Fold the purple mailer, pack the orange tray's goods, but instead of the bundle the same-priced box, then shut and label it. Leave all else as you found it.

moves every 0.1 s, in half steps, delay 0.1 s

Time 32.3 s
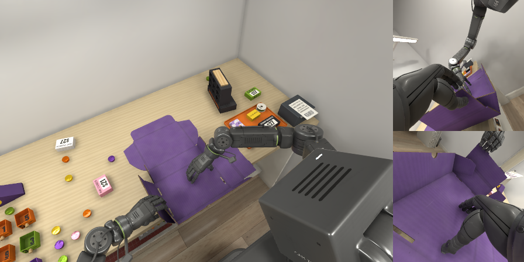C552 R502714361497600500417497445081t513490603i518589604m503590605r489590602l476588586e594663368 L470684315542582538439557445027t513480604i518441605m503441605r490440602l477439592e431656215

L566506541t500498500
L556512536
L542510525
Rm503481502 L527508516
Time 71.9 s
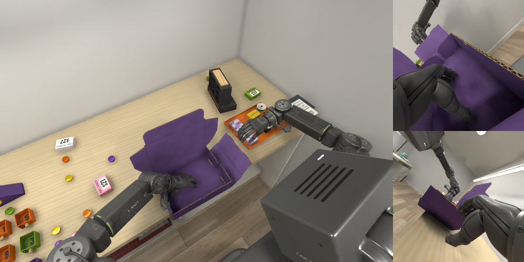C552 R550695391444576468434435462055t512505604i518573605m503573605r490573602l477575592e627662357 L484714343502600503413503451081t513509603i518411604m504410605r489410602l477412586e429646272

hold
hold
Lm498499503
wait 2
R494516499
R486530492 Lt500498501
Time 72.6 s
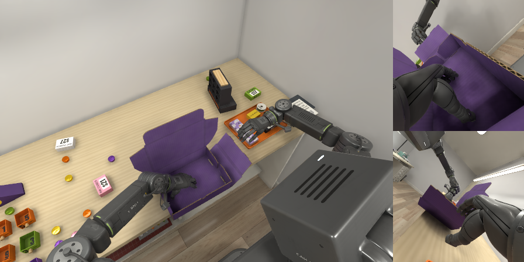C552 R550695391444577468434436462055t512505604i518573605m503573605r490573602l477575592e627661357 L484714343502600503413503451081t513509602i518411604m503410606r489410602l477412586e429647272

R474544486 Lm498499502
R464548480
R457528477
R456504476499498498500
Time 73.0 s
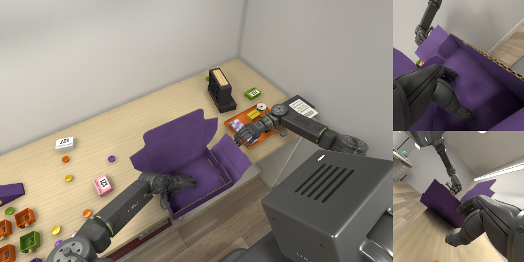C552 R546701389444576468434435462055t512505604i518573605m503573605r490573602l477575592e625664356 L484714343502600503413503451081t513509603i518411604m503411606r489410602l477412586e429647272

R454482477 Lm498498501
R453472475
R447470472500500500500
R443470470
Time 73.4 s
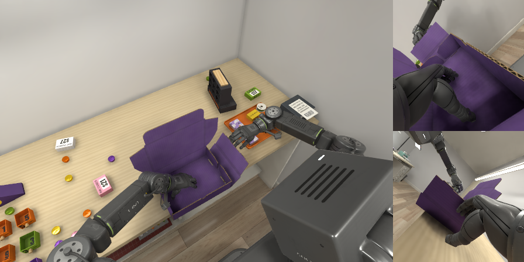C552 R539698385445577468433436462055t512505604i518573605m503573605r490573602l477575592e624666356 L484714343502600502413503451081t513509603i518411604m503411605r489410602l477412586e429647272

R439474468e490498506
R438478466e487500509
R437488464e481504507
R434496464
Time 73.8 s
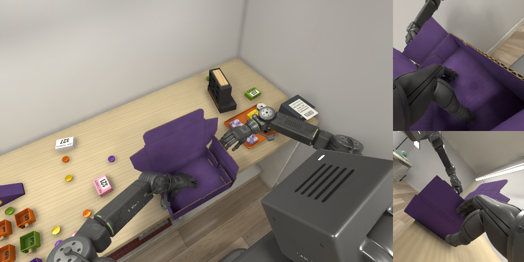C552 R529694379445577468433436462055t512505604i518573605m503572605r490573602l477575592e622665357 L484714343501600502413502451081t513509603i518411604m503410605r489410602l477412586e429646272

R435504465
R438508466t500505500i500497500m500497500r500497500l500498500
R445512469t500507500i500494500m500495500r500495500l500496500
R452516473502500499500m500495500r500495500l500496500
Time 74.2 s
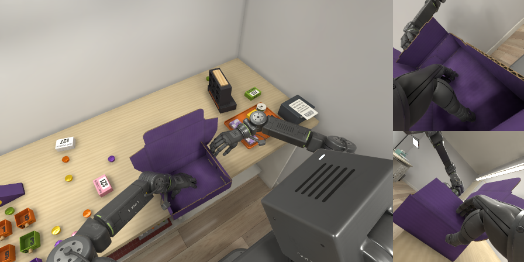C552 R519694374445577468433436462049t513507604i518569605m503570605r490572602l477573592e618668358 L484714343501600502413502451081t513509603i518411604m503410605r489410602l477412586e429646272

R465520482506500491500t500506500i500498500m500499500r500496500l500496500 Lm499497502
R480522491512500478500t501516499i500494500m500497500r500493500l500493500
R489522498521500465500t502528493i500487498m500493499
R494524499526500455500t503533489i499483496m500491498r500494500l500494500e492454531
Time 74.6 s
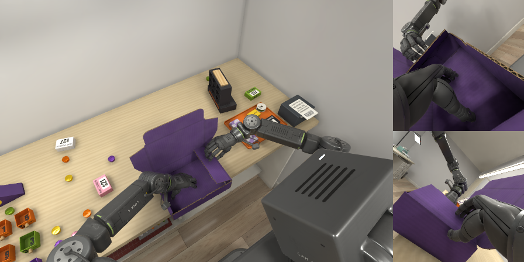C552 R515697371449581471430442459036t513516604i518563605m503565605r490565602l477566592e615669359 L484714343501600502413502451081t513509603i518411604m503410605r489410602l477412586e429646272

R493528497528500451500t502524493i499487497m500495499 Lm499497503
R491532496528502451500t502517495m500496500r500495500l500494500
R491534496527500452500t501508499i500497500m500500501
R492538498526500455500t501500501i501499501m500502501 Lm499495502
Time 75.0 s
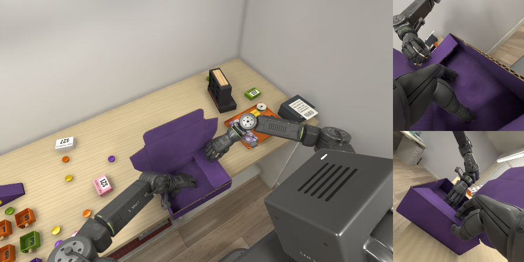C552 R515700371472595484418467453017t513527602i517555604m503558604r490559602l477560592e613662364 L485714343502600503413503451081t513509603i518411604m503412606r489410602l477412586e429647272

R494542499529500463500t501497501i501503501m500503501 Lm499494501
R498542501534502471500
R503540501537502484500t500502500i500499500 Lt501499500
R504538500539502494500r500501500
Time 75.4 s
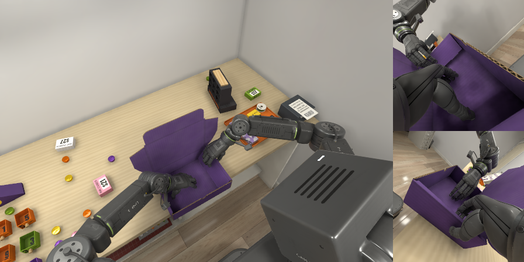C552 R515706371491600499414492450026t513522603i518560605m503561605r490558602l477558592e609659367 L484714343501600502413502451081t513507603i518411604m503410606r489410602l477412586e429646272

R504534500534502502500t500504500i499495500m500498500l500498500
R504530500528502506500t500505499i499493499
Rt500506499i500493499m500497500
R504512502509500504500t501508499i500493499m500497500r500499500l500498500
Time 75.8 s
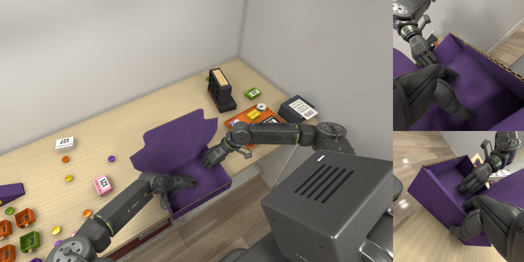C552 R515710371490598517413500450023t513523604i517559605m503559605r490558602l477556592e610659366 L484714343501600502413502451081t513507603i518411604m503410605r489410602l477412586e429646272

R508506505507498503500t501509498i500492499 Lt501500500
R510504505508498505500t501510497
R513500509512496507500t501511497i500491498r500499500
R514498508513498506500t501511497i500489497m500497499 Lm499497501
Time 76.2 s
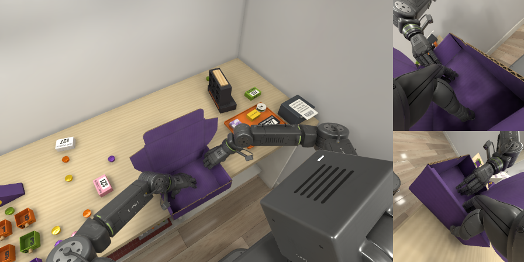C552 R515710371487597522414500450022t513525603i517559606m503559605r490558602l477555592e612659366 L484714343501600502413502451081t513507603i518411604m503410605r489410602l477412586e429646272

R513496509513498506500t501511497i500488497m500496499r500499500 Lt501500500
R510496505512500507500t501512496i500485496m500494498r500498500l500499500
R509494506512500507500t501513496i500483496m501493498
R508494505512500507500t501513495i500482495
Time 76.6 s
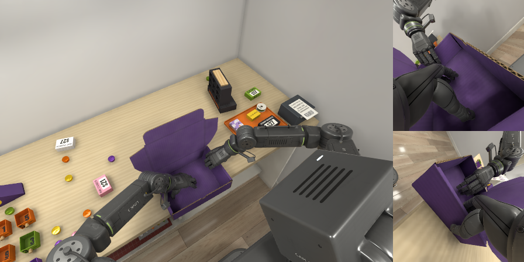C552 R516709371483594528414500449019t513528603i518560606m503559605r490557602l477554592e615658365 L484714343501600502413502451081t513506603i518411604m504409605r489410602l477412586e429646272

Rt501514495m500493498r500498499
Rt500515494i499481494m500493498r500498499 Lm498499501
R505496504t500517494r500498500
Rt500518493i498480494 Lm498500502
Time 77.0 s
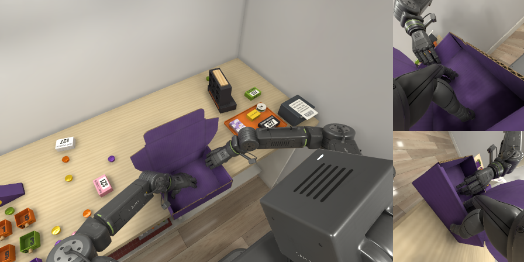C552 R516709371481593532414500448018t514528603i519559606m503558605r490555601l477554592e616658364 L484714343501600502413501451081t513506603i518411604m504409605r489410602l477412586e429646272

R505498504503500505500t500519492i498480493
R505498504506500510500t501520491i499479493m500493497r500497499
R506500506513502520500 Lm498501502
R504502507518502529500t501524489i499477492m500490497l500498500
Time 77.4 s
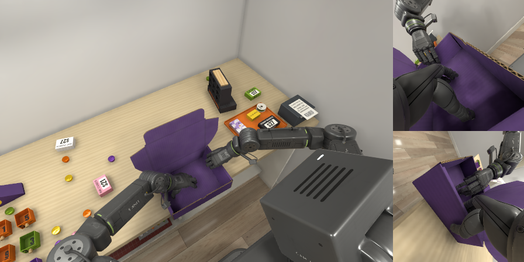C552 R516709371478592534414498448017t514528603i518559606m503557605r490555602l477554592e617658364 L484714343501600502413501451081t513506603i518411604m504409604r489410602l477412586e429646273

R504504507521502536500 Lm498501503
R504506507522502538500t501526488i499476491
R503506508520502535500 Lm499502503
R503506508514502526500t501528486i500476491 Lt502500500
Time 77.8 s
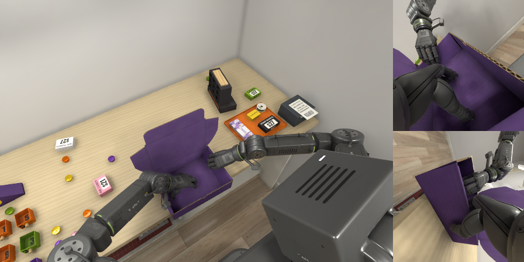C552 R516709371462582543415488448016t514528603i518557606m503556605r490554602l477552592e623660360 L484714343501600502413502451081t512507603i518411604m503409605r489410602l477412586e429646273

R501506509510500515500
R500506507t501530484i496475489
Ri493474489m501491497
Rt500531483i496473488r500497500l500499500 Lm500503503
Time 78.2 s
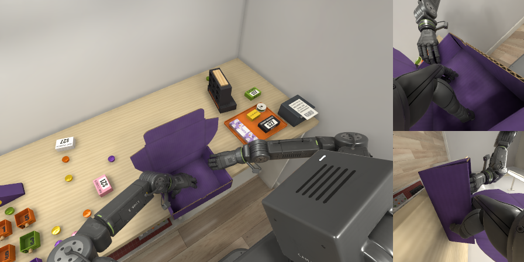C552 R516709372455576547416483448015t515529603i517557605m503556605r490554602l477552592e626661358 L484714343501600502413502451081t512507603i518411604m503409605r489410602l477412586e429646272

Rt501532482i501474489m501490496l500497499 Lt503500500
hold
Rt501534481i499473488m500489496r501495499
Rt501534479i498472487l501498500
Rt501535478 Lm500503503
Rt501536477i498471486m501489495
Lm500504503
hold
R500506507
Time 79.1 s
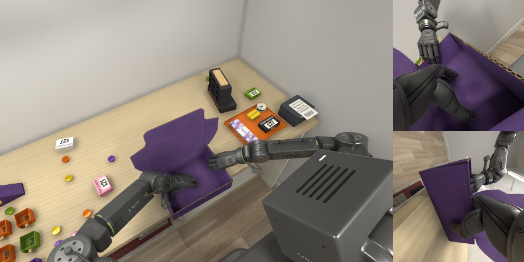C552 R516709372455576547417483447015t515529603i517556605m504555605r490554602l478551592e626661358 L484714343501600502413502451081t513507602i518411604m503409605r489410602l477412586e429646272

hold
Lt503500500
Lm500505503
Ri499470486l502499499
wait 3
Rt501536477l500501500
Lm500506503
hold
Rt500536477l499499500
Lt504500501
hold
hold
Lm500506504
hold
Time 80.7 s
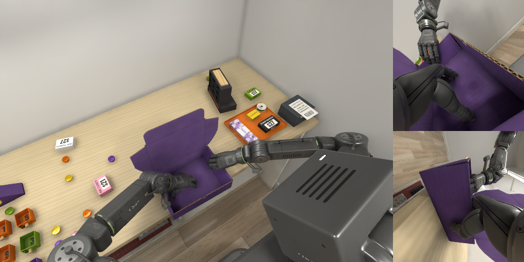C552 R516709372455576547417483447015t514529603i517556605m504556605r490554602l477552592e626661358 L484714343501600502413502451081t513507603i518411604m503410605r489410602l477412586e429646272

Lt503499500
Ri500470485l501498500
Lm500506503
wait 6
Lm500507502
hold
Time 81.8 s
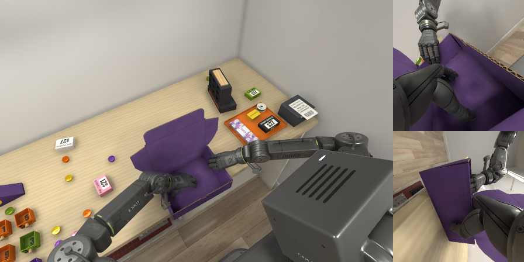C552 R516709372455576547417483447015t514529603i517556605m504555605r490554602l478551592e626661358 L484714343501600503413502451081t513507603i518411604m503410605r489410602l477412586e429646272

hold
hold
Rt499536477m500489496l501498499
hold
hold
Rl501500500 Lm500507504
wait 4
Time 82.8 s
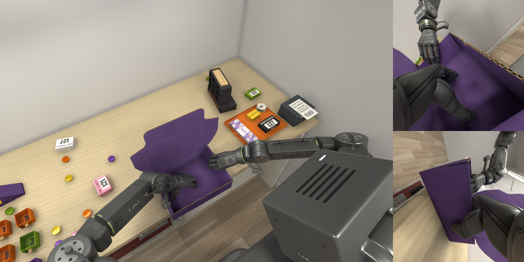C552 R516709372455576547417483448014t512529603i516556605m504556605r490554602l478552592e626661357 L484714343501600502413502451081t513508603i518411604m503410605r489410602l477412586e429646272

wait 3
Lm500508503
hold
Lm500508504
hold
hold
Rl499500500
hold
hold
R498506508497500495500t501532482i500473488m500491496r500496499l500499500
R497506507494500490500t499515495i500488497m500496499r500498500
R495506508485500481500t500499500i499500500m500501500r500501500l500501500
R494508509477500472500i499501500l500502500 Lm501508503
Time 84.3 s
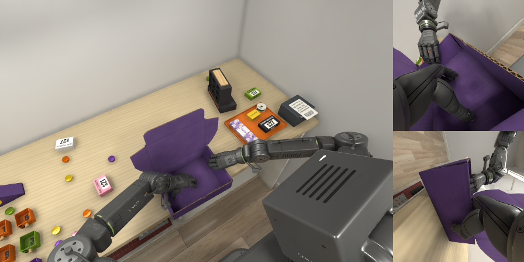C552 R516709372456577546416483448015t513528603i517556605m503556605r490554602l478552592e626661358 L484714343501600503413503451081t513508603i518411604m503410605r489410602l477412586e429646272

R493510507472500463500t500499500i500502500m500502500r500502500l500503500
R492510505467500459500t500499500i500501500m500502500r500502500l500503500e449484535
R494508502467500459500 Lm500508503
R494506502469500463500t500500499r500501500
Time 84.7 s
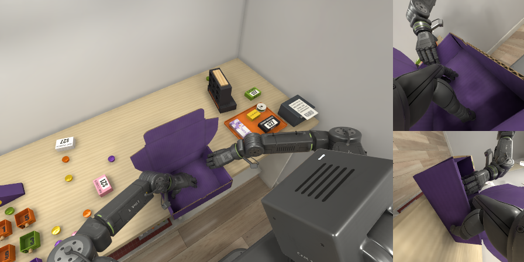C552 R516710372469588536414491449022t512525603i516560606m503559606r490557603l478555592e620659362 L484714344501600502413502451081t514508603i518411604m504410605r489410602l477412586e429646272

R494504499475500468500
R496504500482500476500i500499499m501500500 Lm499508503
Rt501499501i502497499m500499499r500498499l499502500
Rt502506500i501493499m500497499r500495499l499499500
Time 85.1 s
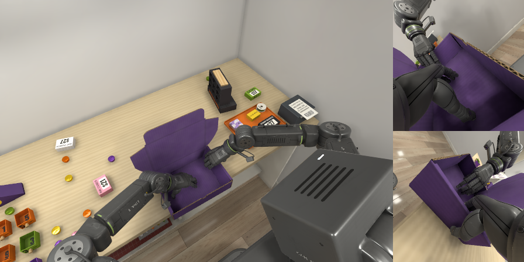C552 R515711371486597522413499450024t512524603i516560606m503560606r490558603l478556592e613658366 L484714344501600502413502451081t514508603i518411604m504410605r489410602l477412586e429646272

Rt503517496i501489498m500494498r500496500
R501500502t503528489i500484496m500492498r500497499
R504498502504500502500t506538478i500477491m500488496r500494498
R507496503508498505500t506539477i499477491r501493498
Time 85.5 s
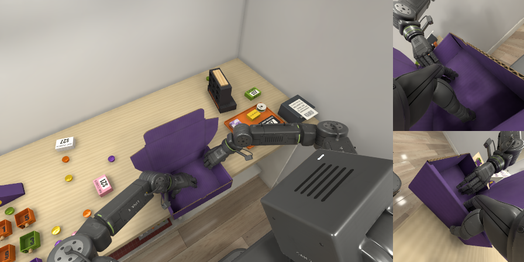C552 R515711371489597520413500450021t513525604i517558605m503558605r489556603l477555592e611658367 L484714344501600502413502451081t514508603i518411604m504410605r489410602l477412586e429646272

R508492502512498507500t506539476i499475490m501487495l500498500 Lm499508503
R508488502513496509500t506537477r501494498l500497500
R503484498513498509500i500480492m501490497r500494498l500496500 Lm498508503
R500482496513498509500t505533478i498482492m500491497r500497499l500496500
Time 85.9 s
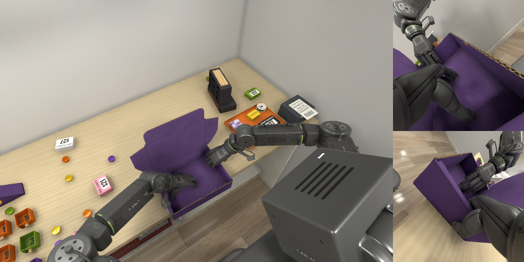C552 R517711372486596524414500449004t513534602i519549603m504550603r490551601l477554592e614657366 L485714344501600502413502451081t514509603i518411604m504411605r489410602l477412586e429646272

R500482496512500507500t504534478i495480492m500490497l500496500 Lt501497500
R500482496512500507500t503535477i495479491m500490496l500497500
Rt504535476m500488495r500497499l501497499 Lm497508504
R498484497505500504500t504536475i500478489m500487494l501497499 Lm497508504
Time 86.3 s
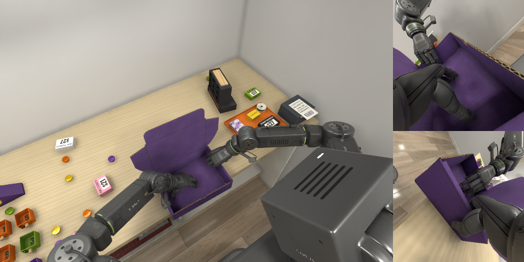C552 R517710372483594530414501449003t514534602i516549605m504550605r490550601l476550592e616657365 L485714344501600502413502451081t514508602i518411604m504410604r489410602l477412586e429646272

Rt505536475i500477488m500488494l501497499 Lt501498501
R499488498
R499490498504500507500
R499490498508500512500 Lm497508504
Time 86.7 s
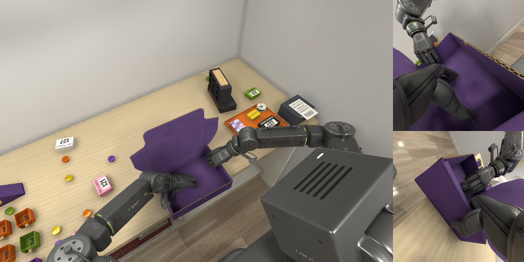C552 R517710372481593532414500449003t515533603i518549605m503549605r490550601l477549592e616657365 L485714344502600502413503451081t514508603i518411604m504410605r489410602l477412586e429646272

R499492498514502522500
R500494500518502531500
R502496499521502536500
R502496499522502538500 Lt501498500
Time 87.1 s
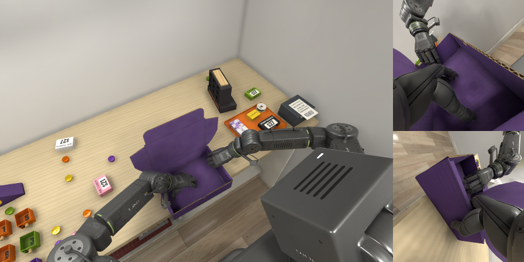C552 R517710373473589537414496449003t515533603i518548605m503549605r490550601l476550592e619658363 L485714344502600502413503451081t514508603i518411604m503411605r489410602l477412586e429646272

R501496497520502535500
R501496497516502528500i498479489r500496499l502495499 Lm498507504
hold
hold
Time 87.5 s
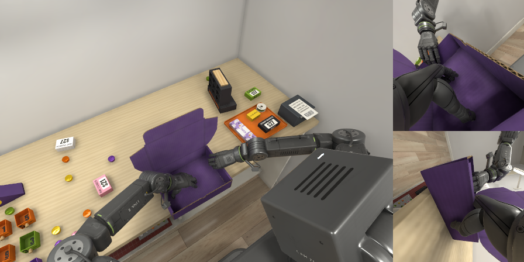C552 R516710373458578546416486448003t515532603i518547604m503549605r490551602l476552592e625660359 L484714343502600502413502451081t514508603i518411604m502410605r489410602l477412586e429646272

Rt504538474i499481490m501489495r501494498 Lm499507504
hold
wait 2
R500504500t502533480i499485493m500492495r500495498
R500510500t501528486i500488495m500494497r500496499
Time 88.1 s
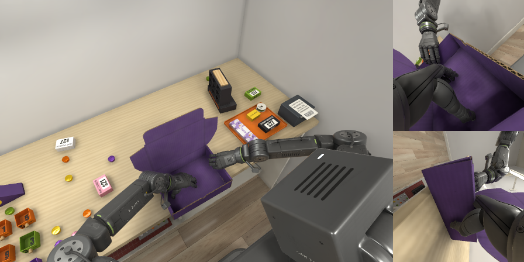C552 R516710373456577547416484448004t516532603i517547604m504549605r490550602l477552593e625660359 L484714344502600503413503451081t514508603i518411604m503410606r489410602l477412586e429647272

R500518500t500524488i501490496m500495497r500497499 Lm499507503
R500524500t499522490i502492497m500496498l501495499 Lt501498501
R500526500t499520492i500495498m500497499 Lm500507503
Rt499515495i500496499m500498499r500498499l500496499
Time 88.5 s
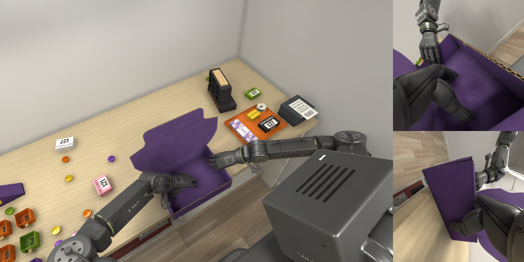C552 R516710373456576547416483448005t514530604i518547604m503549605r490550602l477552593e625660358 L485714343502600503413503451081t513508603i518411604m502411605r489410602l477412586e429647272

R501524502501500502500t501505499i500499500m500499500r500499500l501499500 Lm501506503
Rt502500500i500501500m500501500r500501500l501501500
Rt502500499i500502500m500502500r500502500l501502500
Rt502500499i500503500m500503500r500503500l500503500 Lt502499500
